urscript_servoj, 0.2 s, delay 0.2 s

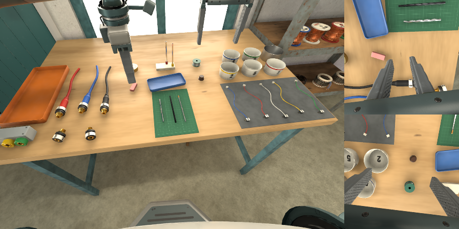R joints 110 31 -96 77 -74 97 -134, 691 -212 168, 0 0 -100, 0 100 0, 128. L joints 108 30 -93 107 106 -92 -3, 554 106 127, 0 1 -100, -98 -19 -1, 35. Torso joints 535. Camera 131 -5 452, 61 -4 -79, -6 -100 0
servoj([1.9162, 0.5352, -1.6826, 1.3416, -1.2993, 1.7010, -2.3340]) # right
rq_move(0) # right
servoj([1.8919, 0.5204, -1.6231, 1.8610, 1.8575, -1.5999, -0.0474]) # left
rq_move(184) # left
set_torso([0.535])

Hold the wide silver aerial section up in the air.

servoj([1.8053, 0.4255, -1.5559, 1.9071, 1.8016, -1.6048, -0.6509]) # left
rq_move(206) # left
